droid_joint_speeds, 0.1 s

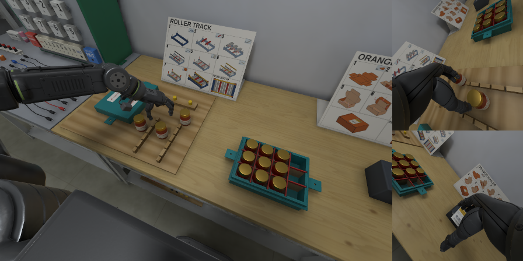R joints 46 122 -54 127 109 -37 -6, 356 -422 243, 0 0 -100, 97 26 0, 81, tips 13 -10 103, 18 89 104, 3 90 105, -11 90 102, -24 88 86. L joints 103 80 -119 110 101 -38 -24, 466 314 125, 0 0 -100, -70 71 0, 59, tips 13 -4 105, 20 -75 105, 5 -76 106, -8 -34 55, -18 -33 50. Torso joints 722. Base. Head 23 52. Camera 121 29 585, 57 24 -79, 39 -92 0

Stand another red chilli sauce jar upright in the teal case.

[0.00, 0.00, 0.00, 0.00, 0.00, 0.00, 0.00, 0.00, 0.000, 0.000, 0.000, 0.000, 0.000, 0.000, 0.000, 0.000, 0.000, 0.000, 0.000, 0.000, 0.000, 0.000, 0.000, -0.18, 0.19, 0.13, -0.51, 0.56, -0.22, -0.92, 0.26, 0.000, 0.000, 0.000, 0.000, 0.000, 0.000, 0.000, 0.000, 0.000, 0.000, 0.000, 0.000, 0.000, 0.000, 0.000, 0.000, 0.000, 0.000, 0.00, 0.00, 0.00]
